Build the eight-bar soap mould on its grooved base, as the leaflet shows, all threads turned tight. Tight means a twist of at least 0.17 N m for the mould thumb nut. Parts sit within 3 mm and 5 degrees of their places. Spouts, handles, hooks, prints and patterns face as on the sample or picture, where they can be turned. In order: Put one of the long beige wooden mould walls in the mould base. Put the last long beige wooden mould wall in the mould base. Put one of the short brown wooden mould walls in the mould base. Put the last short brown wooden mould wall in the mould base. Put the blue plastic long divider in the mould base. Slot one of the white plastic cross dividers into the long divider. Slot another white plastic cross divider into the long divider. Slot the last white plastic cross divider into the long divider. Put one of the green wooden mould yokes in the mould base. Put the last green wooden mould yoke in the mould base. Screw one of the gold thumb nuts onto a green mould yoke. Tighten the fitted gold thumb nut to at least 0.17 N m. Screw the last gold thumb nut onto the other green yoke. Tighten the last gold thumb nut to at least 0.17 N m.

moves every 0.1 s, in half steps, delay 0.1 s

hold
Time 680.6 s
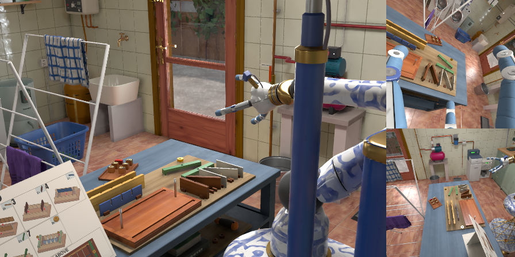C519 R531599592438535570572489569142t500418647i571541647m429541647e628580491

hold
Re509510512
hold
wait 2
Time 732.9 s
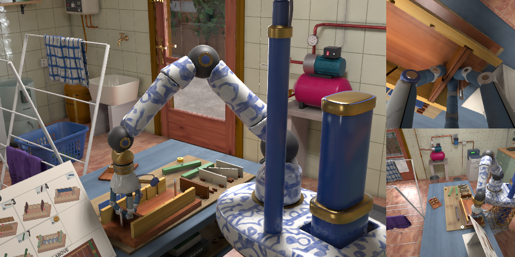C519 R446678570501600507438506422011t500483646i507509643m493509643e505567592

Rt500497500i503501500m497501500
hold
Ri505501501m495501501
Rt500499500i507501502m494501502
Rt500499500i507501502m493501502
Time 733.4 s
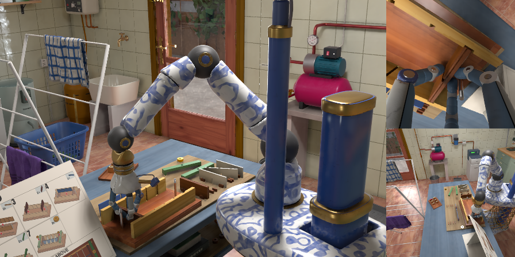C519 R446678570501600507438506422017t500480646i511510643m489510643e505567592

Rt500499500i506501502m494501502
Rm496501502
Rt500499500
hold
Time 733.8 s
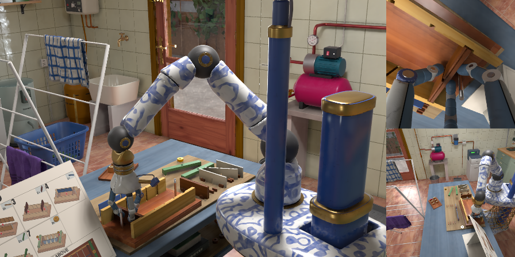C519 R446678570501600507438506422027t500478646i518511646m482511646e505567592

Rm499500500
R500496500i501500501
R500486500t500498500i503501501m498501500
R502474501
R503464504
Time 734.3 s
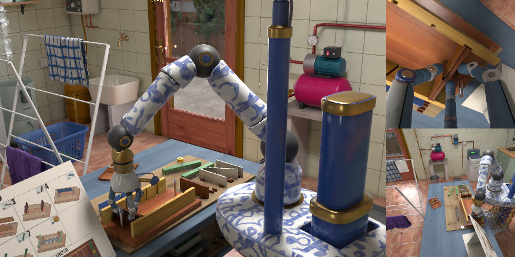C519 R446676570501600507438506422030t500477646i520511647m480512646e506566592

R504454505
R513452514
R525454525500502500500
R538464542
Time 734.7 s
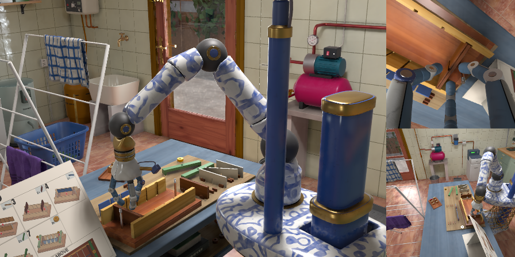C519 R448667572501600507438506422032t500476646i521512647m479512647e511562592

R550474558498502499500
R561484571
R570492580497502501500
R573496582497502501500
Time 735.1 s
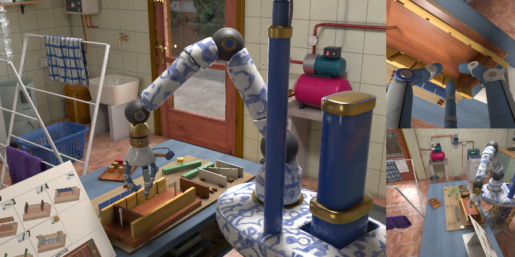C519 R459662584501600506437505422032t500476646i521512647m479512647e523555595

R575498583
R573498582498502499500
R572498584498502499500
R574498585498502499500
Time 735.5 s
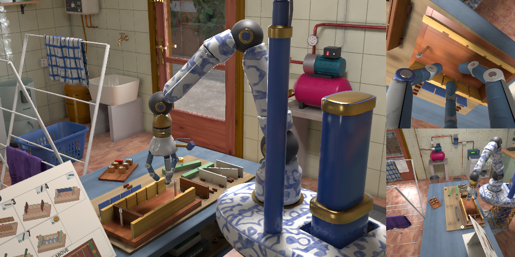C519 R475662602500600504436503423032t500476646i521512647m479512647e537550595

R573498582498502499500
R569502578497502501500
R561510571
R552522559
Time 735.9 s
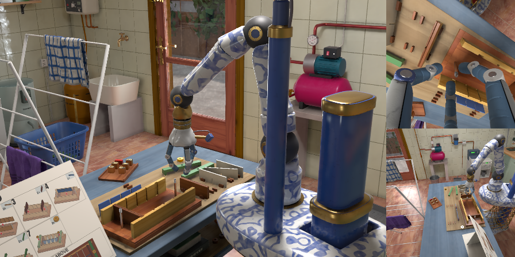C519 R489662619499600502435500424032t500476646i521512647m479512647e547547593

R539532545
R526538528
R514540517500502500500
R505536507
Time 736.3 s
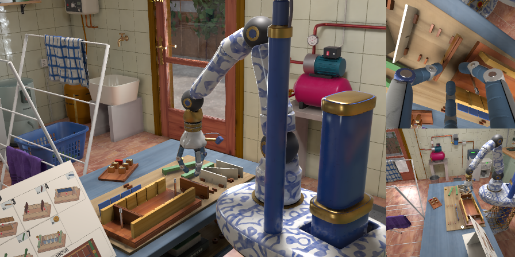C519 R496669627499600502435501424032t500476646i521512647m479512647e547548598

R502526501500500500500
R501514498
hold
hold
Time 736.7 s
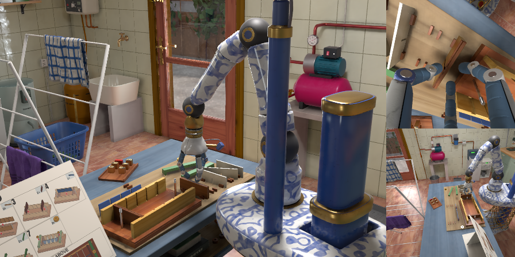C519 R497674628499600501435500424032t500476646i521512647m479512647e545550602

hold
R499506502
R499512502498500499500
R499522502
R499526502
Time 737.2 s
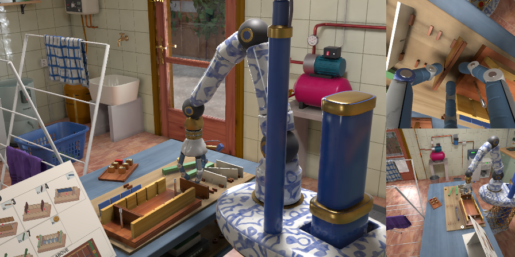C519 R497676628499600501435500424032t500476646i521512647m479512647e544550604

R500528500
R500524500501500498500t500502500i497499500m502499500
R500518500t500508500i492496500m507496500
R500512500t500511500i490495500m510494500
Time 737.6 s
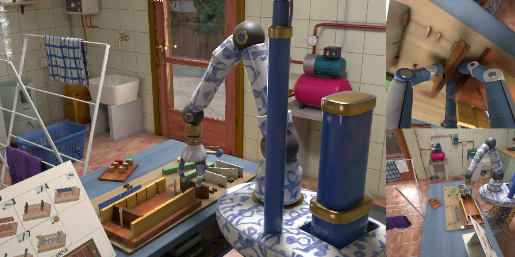C519 R497681628500600501435501424030t500477646i520511647m480512647e540552608

Rt500502499i495497498m504498498
Rt500508497i488493494m511493494
Rt500514493i483489489m517489489
Rt500518491i482488488m519488488
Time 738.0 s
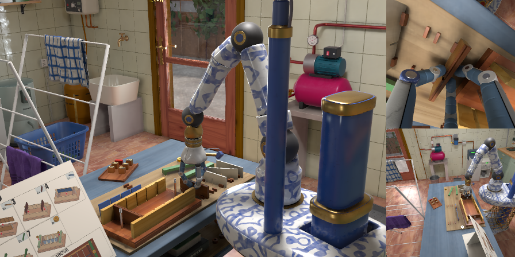C519 R497682628500600501435501424012t500483646i510507645m489507644e539553609

Rt500518490i488489491m512490491
Rt500519490i490489492m509489493
Ri490488492
R500494500m508488493
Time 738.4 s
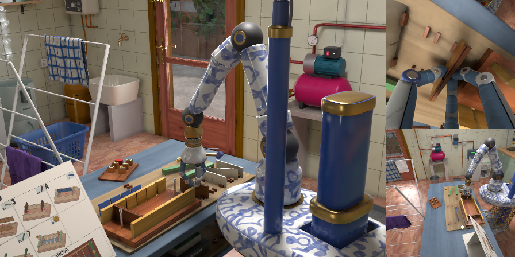C519 R497682628500600501435501424006t500484646i506506643m494506643e539553609

R500488500
R500478500t500518490i491487492m508487493
R500470500
R500472500t500517491i486489489m514490490
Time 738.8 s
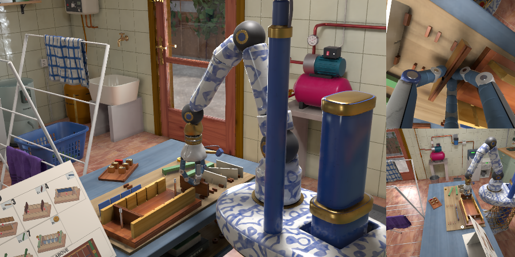C519 R497679628500600501435501424006t500484646i506506643m494506643e541552607

R500482500
R500492500
hold
hold
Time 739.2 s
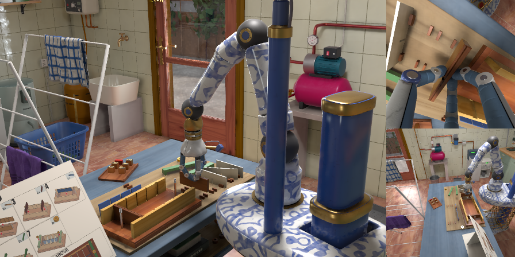C519 R497676628500600501435501424006t500484646i506506643m494506643e543550604

R500494500
R500484500
R500472500
R500464500500502500500
R498458499499510502500
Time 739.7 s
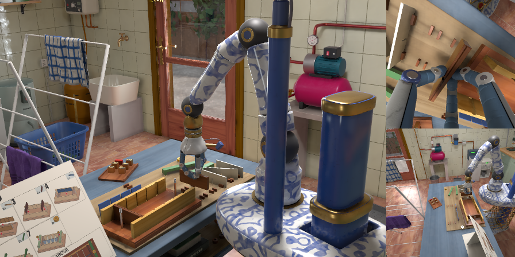C519 R497673628500600501435501424006t500484646i506506643m494506643e545549602

R495456497499518502500
R491460495498530499500m513489490
R491470492498538499500
R489478491498548499500
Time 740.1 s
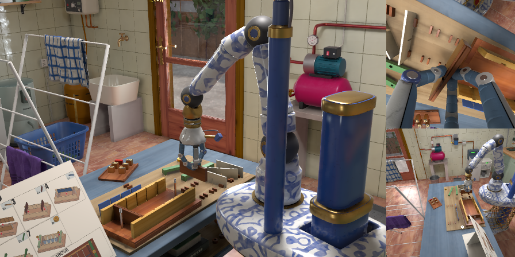C519 R496664627500600500426500433006t500484646i506506643m494506643e548547596

R487486490500554500500
R484490491500556500500
R485490489497558501500
R487488490497558501500
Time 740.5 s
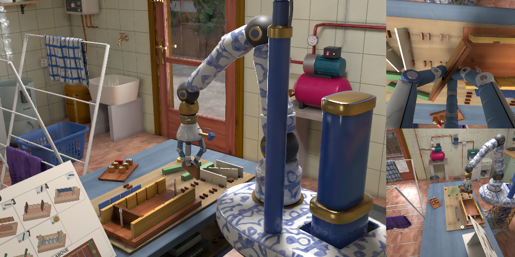C519 R493661625500600500406500465006t500484646i506506643m494506643e548547594

R487488490498558499500
R487490490498558499500
R485490489498556499500
R485490489500556500500
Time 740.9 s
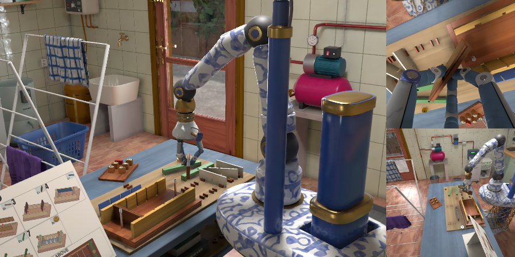C519 R490658623500600499400500507006t500484646i506506643m494506643e548547593

R487490490500558500500
R487490490498558499500
R487488490498558499500
R485488489498558499500
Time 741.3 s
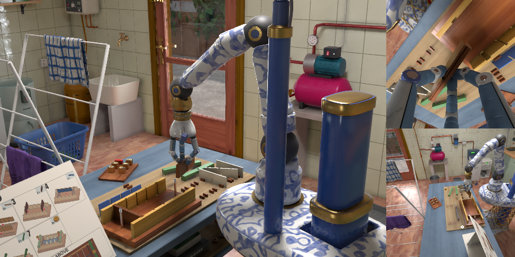C519 R487656621500600498411500546006t500484646i506506643m494506643e547547592

R485490489498558499500
R487490490498556499500m512488490
R487490490498556499500
R485488489498558499500
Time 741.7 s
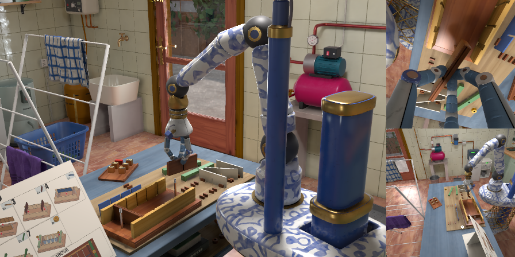C519 R484654619499600497438502578006t500484646i506506643m494506643e546547592

R485490489498558499500
R487490490498558499500m513489490
R487488490498558499500
R487488490499556497500
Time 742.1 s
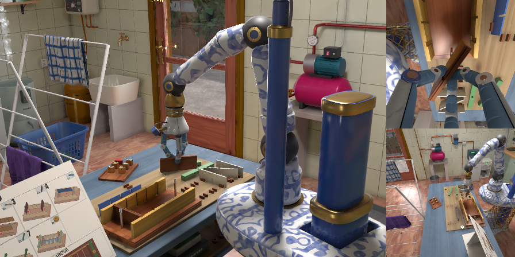C519 R481652616499600496475503597006t500484646i506506643m494506643e546547591

R485490489499556497500
R485490489498558499500
R487490490498558499500
R487492490499556497500
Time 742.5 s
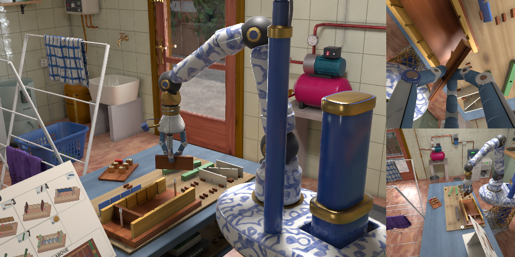C519 R478650614499600496516504599006t500484646i506506643m494506643e545547591

R487498490499552497500
R489510491498544499500
R492522493498536499500
R495536497498526499500
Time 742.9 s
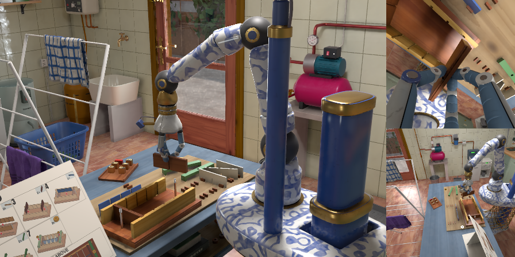C519 R476650612498600496551505586006t500484646i506506643m494506643e543547591

R497546498498516499500
R498548499
R500542500
R500530500
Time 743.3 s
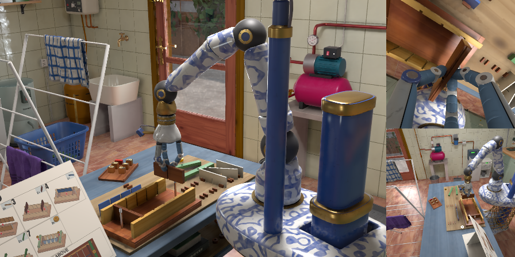C519 R475659612499600495563505578006t500484646i506506643m494506643e539549594

R500520500
R500510500
hold
hold
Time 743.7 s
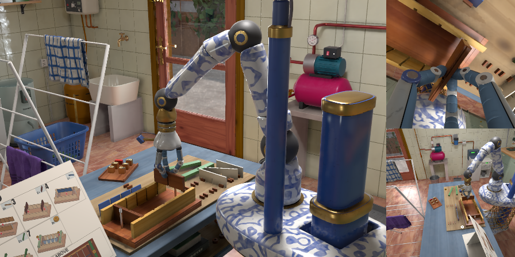C519 R475664612499600495562505578006t500484646i506506643m494506643e536550596

R501500498502500501500
R500502500
R500504500
R500506500
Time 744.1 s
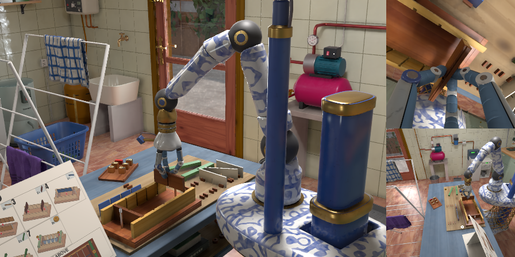C519 R475664612498600495562505578006t500484646i506506643m494506643e536550596

R500506500
R500506500
R502508501
R502508501e501502510
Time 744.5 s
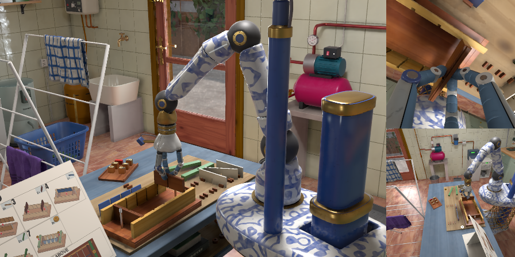C519 R475665612498600495562505578006t500484646i506506643m494506643e535550596

R500506500
hold
hold
hold
R503504499
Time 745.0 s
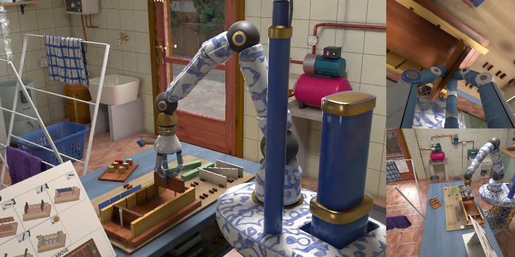C519 R475667612498600495562505578006t500484646i506506643m494506643e535551598

R501508498
R500514500
R500520500
R500524500
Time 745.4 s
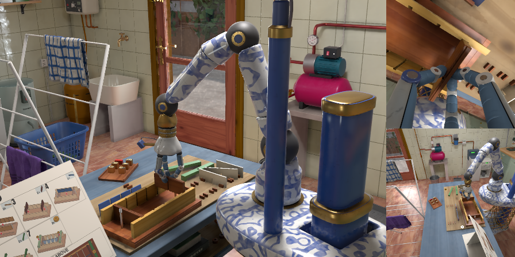C519 R475668612498600495562505578006t500484646i506506643m494506643e534551598

R500524500
R500524500
R503522499
R500520500
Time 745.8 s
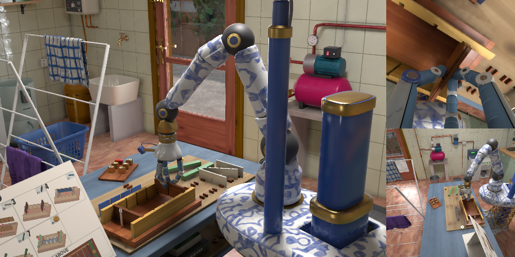C519 R475674612498600495562505578006t500484646i506506643m494506643e531553600

R500514500
R500510500
R502506501
hold
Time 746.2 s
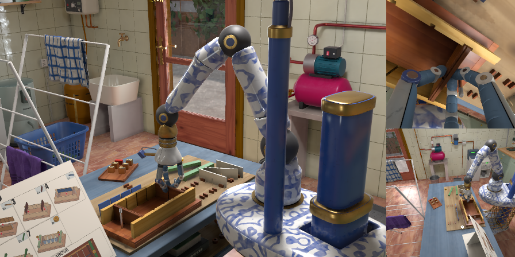C519 R475677612498600495562505578006t500484646i506506643m494506643e529554602

R500500500
hold
hold
R500500500502500501500
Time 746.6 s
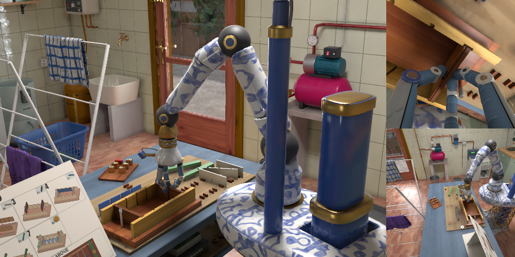C519 R475677612498600495562505578006t500484646i506506643m494506643e529554602

R500502500501500503500
R502502501503500504500
hold
hold
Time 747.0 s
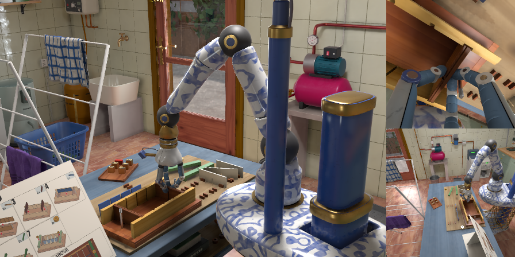C519 R475677612497600496562505578006t500484646i506506643m494506643e530554601

hold
R500498500501500503500
R502496501503500504500
R503500499
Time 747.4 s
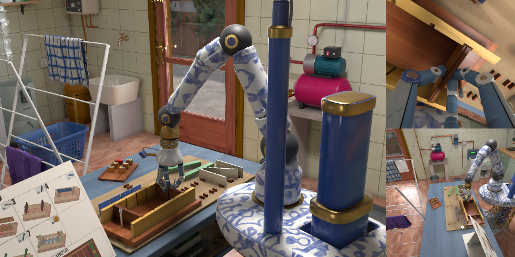C519 R475677612495600497562505578006t500484646i506506643m494506643e530554601

R500504500
R500504500
hold
hold
R500500500
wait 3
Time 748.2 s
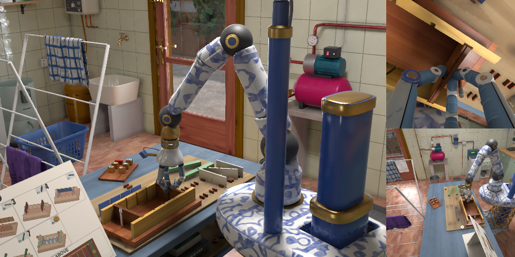C519 R475677612495600498562505578006t500484646i506506643m494506643e530553600

Rt500515493i488491491m511491492
Rt500506497i495496497m505496497
Rt500499500i501500500m499500500
Rt500499500i502501500m498501500
Rt500499500i502501500m498501500
Rt500498500i502501500m498501500
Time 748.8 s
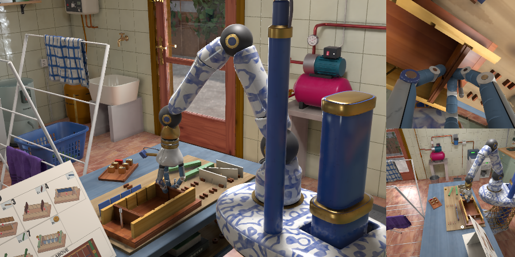C519 R475677612495600498562505578010t500482646i507507643m493508643e530553600

Rt500496500i503501500m497501500
Ri503501500m497501500
Rt500498500i505502501m495502501
Ri507502502m493502502
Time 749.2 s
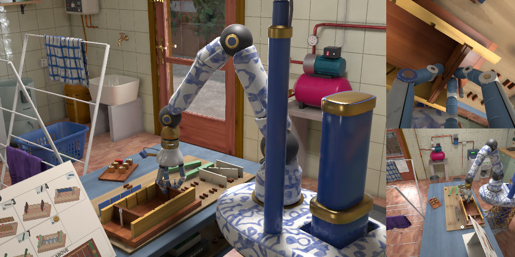C519 R475677612495600498562505578016t500478646i510509643m490509643e530553600

Ri507502503m493502503
Rm494501502
Ri504501502m496501502
hold
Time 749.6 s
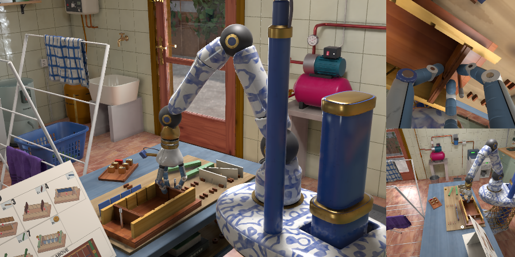C519 R475677612495600498562505578026t500478646i517511646m483510646e530553600

hold
R500496500
R500492500
R500482500
R500470500500498500500t500502500i498499499m502499500
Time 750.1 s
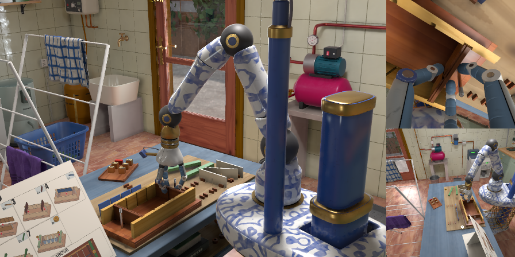C519 R475677612495600498562505578028t500478646i519511647m481511647e531553600

R497458501499496502500i496498499m503498499
R493452501499492502500t500507497i489493495m510494495
R481454501495482504500t500501500i499499500m501499500
R468462500493470508500t500506498i493496497m508495497
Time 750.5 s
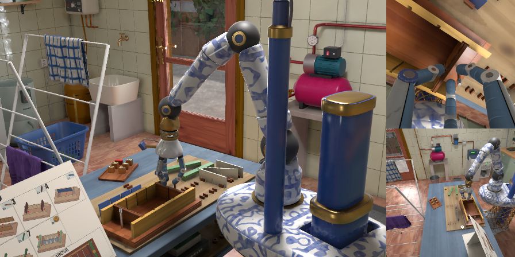C519 R475669612494600498560506580020t500481646i515509646m485509645e536551597

R456478501491456511500t500498502i504503503m496502503
R447490500491446516500t500501499i498499499m502499499
R438500500491438520500t500497502i505503502m495503502
R434506500492434523500
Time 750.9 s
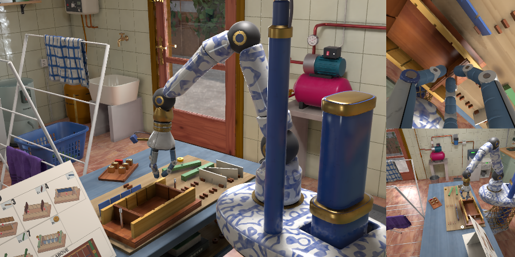C519 R466663611488599490533514593016t500483646i513508646m487508645e535552601

R434508500494434527500
R434508500495436529500
R434506500496436532500
R434508500498438533500e483548575
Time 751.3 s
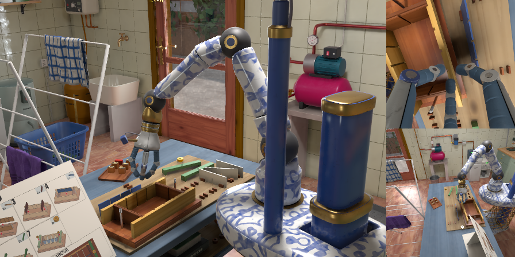C519 R452664611479595477484520597022t500481647i516509646m484509646e530558612

R434510500499440534500e484552574
R438512500501444535500
R446520497500452532500
R459528500501462526500
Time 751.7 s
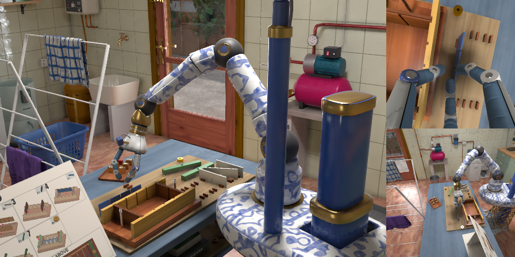C519 R438666610471589465441512580022t500481647i516510646m484509646e526568627

R472534500501474519500
R482532499500486512500
R492526498501494507500
R498520499501498503500
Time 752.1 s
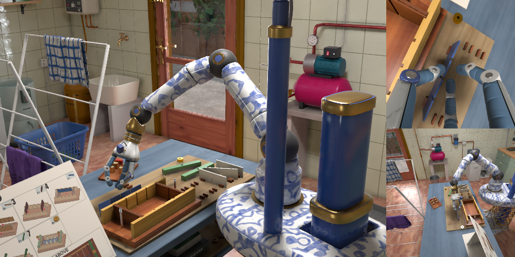C519 R431673610466585459425502566022t500481647i516510646m484509646e522578635

hold
hold
R501500498
hold
